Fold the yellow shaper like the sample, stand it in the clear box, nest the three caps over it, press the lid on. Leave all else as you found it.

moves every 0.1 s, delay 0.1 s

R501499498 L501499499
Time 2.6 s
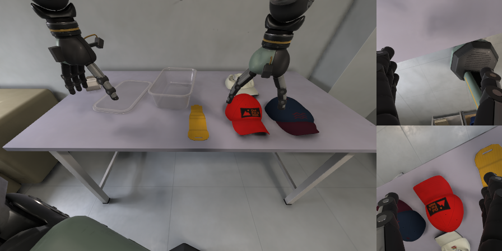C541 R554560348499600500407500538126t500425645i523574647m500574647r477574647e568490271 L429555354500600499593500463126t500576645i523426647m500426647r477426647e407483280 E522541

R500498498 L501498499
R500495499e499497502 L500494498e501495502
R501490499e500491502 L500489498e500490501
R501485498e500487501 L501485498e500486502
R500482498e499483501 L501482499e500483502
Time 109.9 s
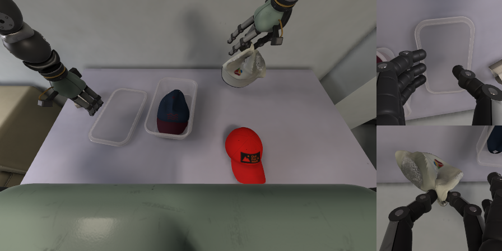C560 R557574375497594534400499494000t500488646i523578645m500506648r477577645e610504295 L407611336500600500406500534041t500530645i523472647m500472647r477472647e367526276 E500560

R456489479498503500500e469478503
R454493480498503500500t500514494i500499500m500479489e466480504
R452495479499503500500t500510496m500485493e465484506
R452496479499503500500e466489508
R453496479498503501500e463486504
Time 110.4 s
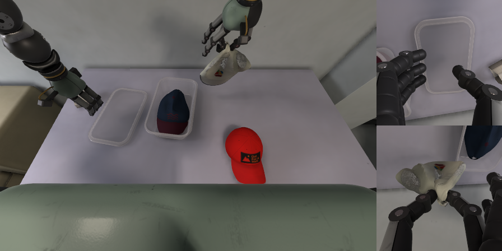C560 R532569364500595532400500500000t500488646i523577645m500506648r477577645e593492296 L407611336500600500406500534041t500530645i523472647m500472647r477472647e368526276 E500560

R453496478498504501500e459485500
R454495479498504500500t500511495i500501500m500484492e459489502
R454495479498503500500t500510496m500485493e460494504
R453496479499503501500e460497503
R455497480499503501500t500512495m500482492e459495497
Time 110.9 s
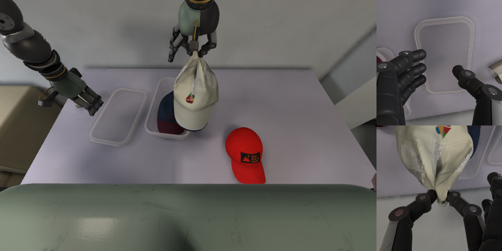C560 R505568352502596528400500507000t500488646i523578645m500506648r477577645e572486297 L407611336500600500406500534041t500530645i523472647m500472647r477472647e368526276 E500560

R460496482499503501500t500514494m500480490e460492492
R466495484499502500500t500510496i500499500m500485493e466495493
R472497486499502500500t500511495m500484492e472500497
R477498489t500513495m500481491e477502498
R482497492499501501500t500514494i500501500m500479489e482502498
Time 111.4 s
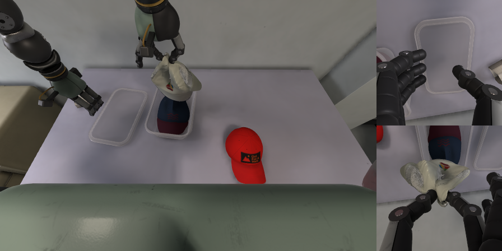C560 R485566344504596526401500512000t500488646i523577645m500506648r477577645e552483294 L407611336500600500406500534041t500530645i523472647m500472647r477472647e368526276 E500560

R488498494t500516493m500477487
R494498495t500517492m500474486
R498499496t500513495i500499500m500481491
R500499498t500510496m500485493
R501499499500501500500
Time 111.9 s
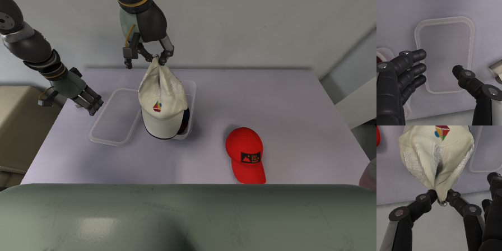C560 R480565342503597526401500513000t500488646i523577646m500506648r477577645e547483293 L407611336500600500406500534041t500530645i523472647m500472647r477472647e368526276 E500560

hold
hold
hold
hold
R502499499
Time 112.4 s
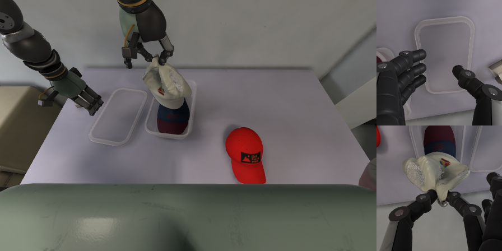C560 R480565342503597525401500514000t500488646i523577645m500506648r477577645e546483293 L407611336500600500406500534041t500530645i523472647m500472647r477472647e368526276 E500560

R502499500
hold
hold
hold
hold
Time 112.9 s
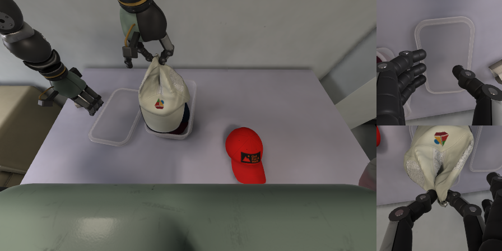C560 R480565342503597525401500513000t500488646i523577645m500506648r477577645e546483293 L407611336500600500406500534041t500530645i523472647m500472647r477472647e368526276 E500560

hold
hold
hold
hold
hold
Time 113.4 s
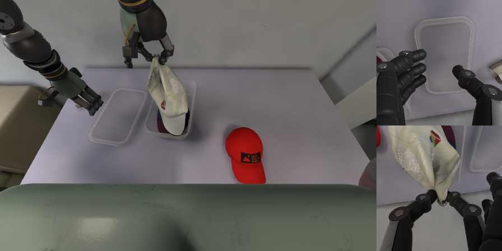C560 R480565342503597525401500513000t500488646i523577645m500506648r477577645e546483293 L407611336500600500406500534041t500530645i523472647m500472647r477472647e368526276 E500560

hold
hold
hold
hold
hold
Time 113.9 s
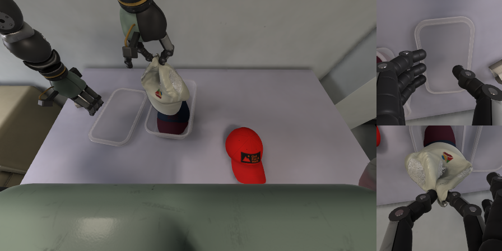C560 R480565342503597526401500513000t500488646i523577645m500506648r477577645e546483293 L407611336500600500406500534041t500530645i523472647m500472647r477472647e368526276 E500560

hold
hold
hold
hold
hold
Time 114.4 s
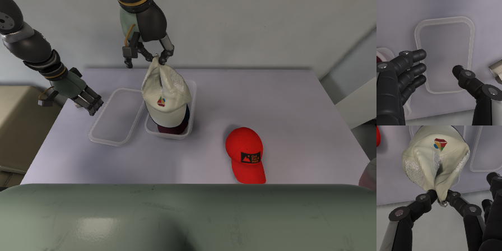C560 R480565342503597525401500513000t500488646i523577645m500506648r477577645e546483293 L407611336500600500406500534041t500530645i523472647m500472647r477472647e368526276 E500560

hold
hold
hold
hold
hold
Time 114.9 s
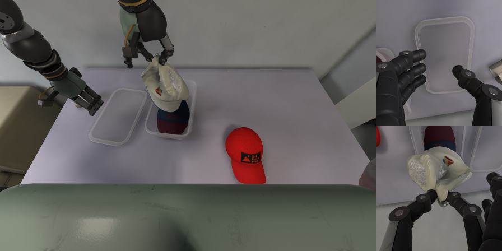C560 R480565342503597526401500513000t500488646i523577645m500506648r477577645e546483293 L407611336500600500406500534041t500530645i523472647m500472647r477472647e368526276 E500560

hold
hold
hold
hold
hold
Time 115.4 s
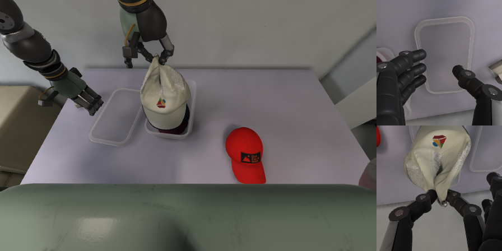C560 R480565342503597525401500513000t500488646i523577645m500506648r477577645e546483293 L407611336500600500406500534041t500530645i523472647m500472647r477472647e368526276 E500560

hold
hold
hold
hold
hold
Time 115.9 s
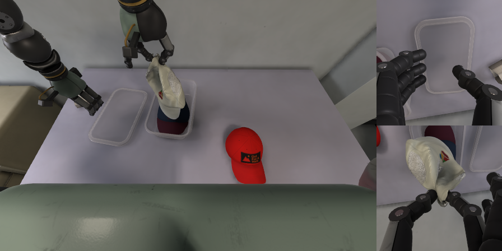C560 R480565342503597526401500513000t500488646i523577645m500506648r477577645e546483293 L407611336500600500406500534041t500530645i523472647m500472647r477472647e368526276 E500560

hold
hold
hold
hold
hold
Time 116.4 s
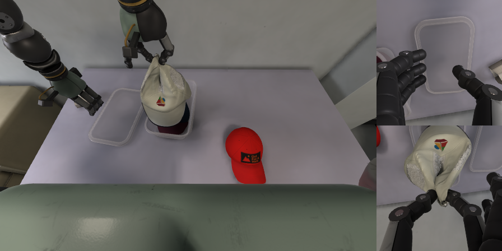C560 R480565342503597526401500513000t500488646i523577645m500506648r477577645e546483293 L407611336500600500406500534041t500530645i523472647m500472647r477472647e368526276 E500560

hold
hold
hold
hold
hold
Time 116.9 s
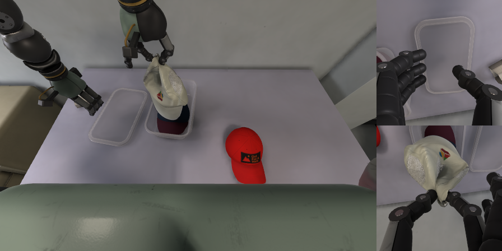C560 R480565342503597525401500513000t500488646i523577645m500506648r477577645e546483293 L407611336500600500406500534041t500530645i523472647m500472647r477472647e368526276 E500560

hold
hold
hold
hold
hold
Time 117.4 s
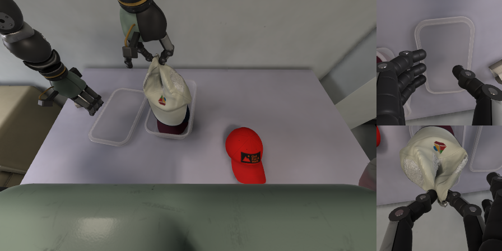C560 R480565342503597526401500513000t500488646i523577645m500506648r477577645e546483293 L407611336500600500406500534041t500530645i523472647m500472647r477472647e368526276 E500560

hold
hold
R501501503
R501503509
R500506519
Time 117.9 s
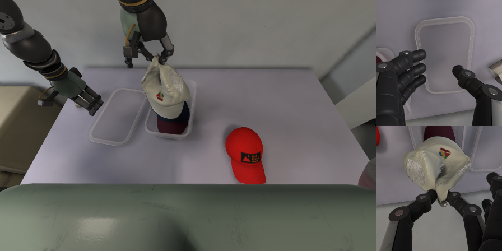C560 R480566344503597525401500513000t500488646i523577645m500506648r477577645e546483293 L407611336500600500406500534041t500530645i523472647m500472647r477472647e368526276 E500560

R500509528
R499511530
R499512529
R500517522500499500500
R501524514499500501500
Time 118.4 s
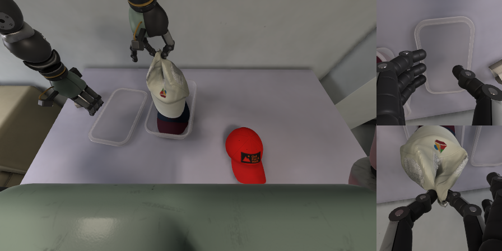C560 R479572358504597525401500513000t500488646i523577645m500506648r477577645e541490298 L407611336500600500406500534041t500530645i523472647m500472647r477472647e368526276 E500560

R502530508498500501500e495516514
R502533503497500501500e496516513
R502535501496500501500
R502535503496500501500
R502532507497500501500
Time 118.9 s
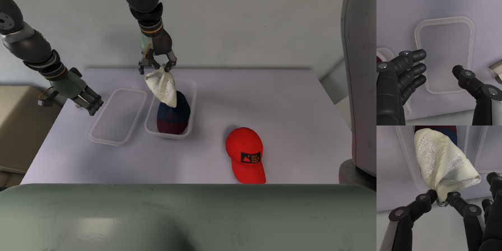C560 R479592363502598518401500513000t500488646i523577645m500506648r477577645e539501308 L407611336500600500406500534041t500530645i523472647m500472647r477472647e368526276 E500560

R503528511497500502500
R505524517497500503500
R506522521497499504500
R506521521497499504500
R506521521497500504500
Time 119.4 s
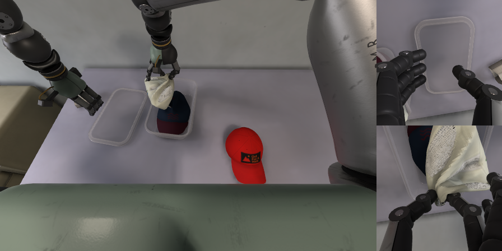C560 R481607372497599512401496513000t500488646i523577645m500506648r477577645e539512315 L407611336500600500406500534041t500530645i523472647m500472647r477472647e368526276 E500560

R506521521498500505500
R506522520499500506500
R507523520499500506500
R506523519499500506500
R505524518500500506500
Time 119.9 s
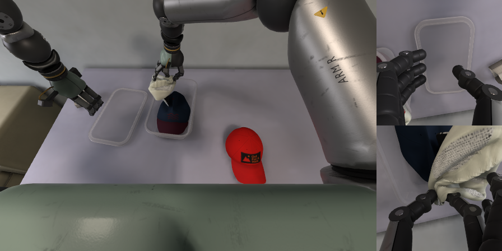C560 R484618383488599508402487513000t500488646i523577645m500506648r477577645e541522320 L407611336500600500406500534041t500530645i523472647m500472647r477472647e368526276 E500560

R505525516500500506500
R505525515500500506500
R504525514501499506500
R504525512501500506500e503533506
R504525511501500506500
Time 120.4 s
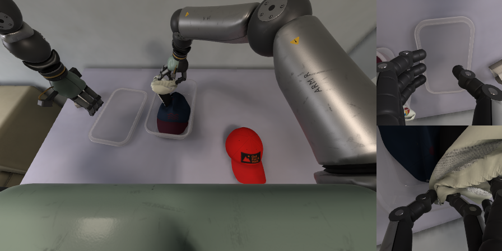C560 R485634393476597508404476513000t500488646i523577645m500506648r477577645e544540324 L407611336500600500406500534041t500530645i523472647m500472647r477472647e368526276 E500560

R504524509501500506500
R503523506501500506500
R502522504501500505500
R502519503501500504500
R502511501
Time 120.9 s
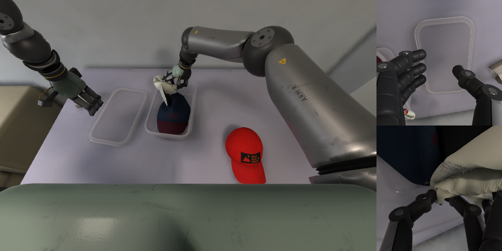C560 R486647397467594509407466512000t500488646i523577645m500506648r477577645e546552325 L407611335500600500406500534041t500530645i523472647m500472647r477472647e368526276 E500560

hold
R501499498
hold
hold
hold
R501487497500500498500
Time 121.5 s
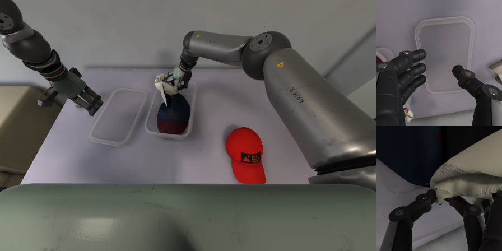C560 R486648397467594509407466512000t500488646i523577645m500506648r477577645e546553326 L407611335500600500406500534041t500530645i523472647m500472647r477472647e368526276 E500560

R500475495500500496500
R499469493500500495500t500511495m500483492
R500468491500500495500t500510496m500485493
R500463490500500494500
R499460489501501493500
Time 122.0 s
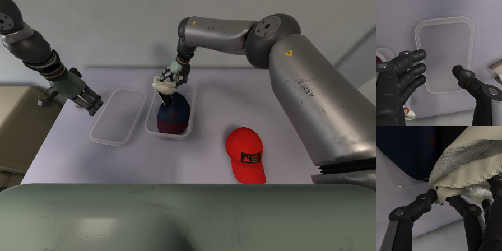C560 R486634395474596510404473512000t500488646i523577645m500506648r477577645e545540325 L407611335500600500406500534041t500530645i523472647m500472647r477472647e368526276 E500560

R498460488501501492500e487471492
R498459487501500492500e483471490
R498459486501500492500e481471488
R499460485501501492500
R499461484501501494500
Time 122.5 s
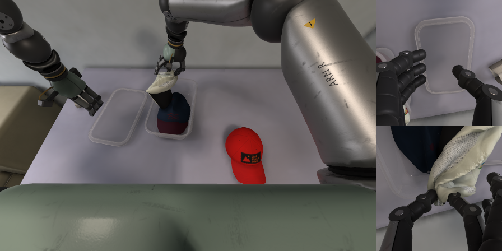C560 R485612389489599512402487513000t500488646i523577645m500506648r477577645e539523319 L407611335500600500406500534041t500530645i523472647m500472647r477472647e368526276 E500560

R499462482502500496500
R500462481502500496500
R500461479502500496500
R499464478503500496500
R499463479503500496500
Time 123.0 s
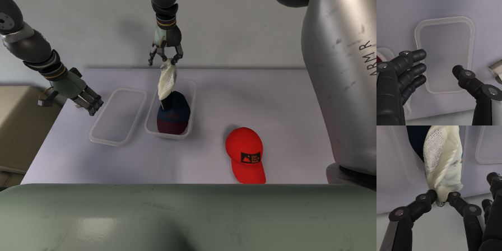C560 R483591379497599516401495513000t500488646i523577645m500506648r477577645e539508312 L407611336500600500406500534041t500530645i523472647m500472647r477472647e368526276 E500560

R499465478502500496500
R499468476502500497500
R499475474503500498500t500511495m500483492e501480486
R500481472t500513495i500501500m500481491e504479484
R500487469502500499500t500514494m500479489e505480484
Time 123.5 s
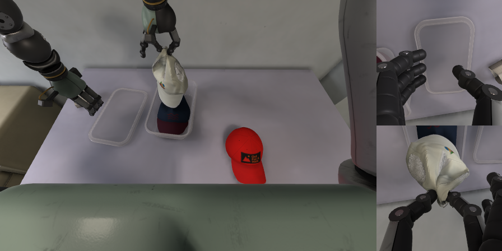C560 R482576368502598521401500513000t500488646i523577645m500506648r477577645e540498306 L407611336500600500406500534041t500530645i523472647m500472647r477472647e368526276 E500560

R499492468t500516493m500476487e506485489
R498494469501500500500t500511495i500499500m500483492e507489492
R499494472501501500500t500510496m500485493
R500495476501500500500
R500496481501500500500
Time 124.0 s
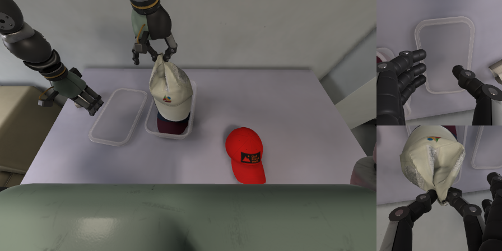C560 R481571352503597524401500513000t500488646i523577645m500506648r477577645e545489299 L407611336500600500406500534041t500530645i523472647m500472647r477472647e368526276 E500560

R500497484
R500497487e499494493
R501498491500500500500e498493492
R501498494e497495493
hold
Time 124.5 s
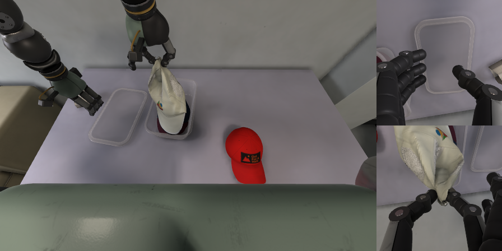C560 R481570345504597526401500513000t500488646i523577645m500506648r477577645e546485295 L407611336500600500406500534041t500530645i523472647m500472647r477472647e368526276 E500560

R501499498
hold
hold
hold
hold
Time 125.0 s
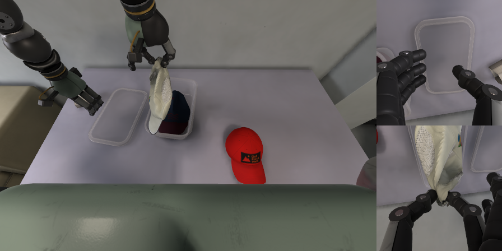C560 R481569344504597525401500513000t500488646i523577645m500506648r477577645e546485295 L407611336500600500406500534041t500530645i523472647m500472647r477472647e368526276 E500560

hold
hold
hold
hold
hold
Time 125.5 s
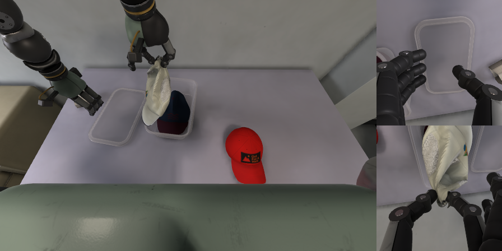C560 R480569344504597525401500513000t500488646i523577645m500506648r477577645e546485295 L407611336500600500406500534041t500530645i523472647m500472647r477472647e368526276 E500560

hold
hold
hold
hold
hold
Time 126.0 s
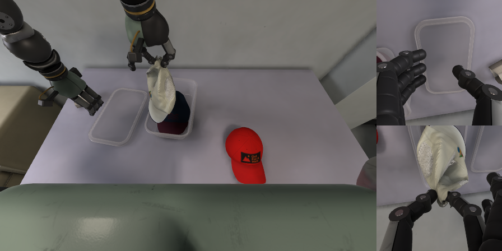C560 R481569344504597525401500513000t500488646i523577645m500506648r477577645e546485295 L407611336500600500406500534041t500530645i523472647m500472647r477472647e368526276 E500560

hold
hold
hold
hold
hold
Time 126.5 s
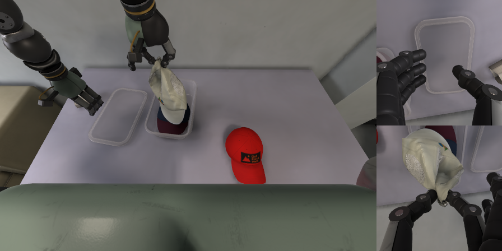C560 R481569344504597525401500513000t500488646i523577645m500506648r477577645e546485295 L407611336500600500406500534041t500530645i523472647m500472647r477472647e368526276 E500560

hold
hold
hold
hold
hold
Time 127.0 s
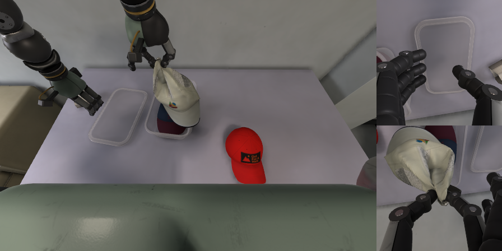C560 R481569344504597525401500513000t500488646i523577645m500506648r477577645e546485295 L407611336500600500406500534041t500530645i523472647m500472647r477472647e368526276 E500560

hold
hold
hold
hold
hold
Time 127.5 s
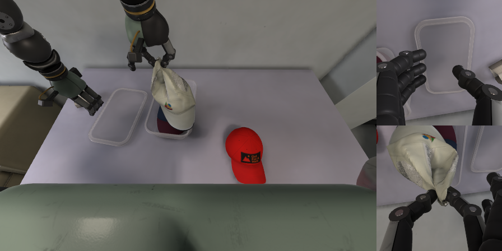C560 R480569344504597525401500513000t500488646i523577645m500506648r477577645e546485295 L407611336500600500406500534041t500530645i523472647m500472647r477472647e368526276 E500560

hold
hold
hold
hold
hold
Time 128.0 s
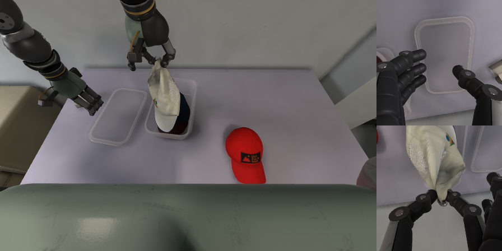C560 R480569344504597525401500513000t500488646i523577645m500506648r477577645e546485295 L407611336500600500406500534041t500530645i523472647m500472647r477472647e368526276 E500560

hold
hold
hold
hold
hold
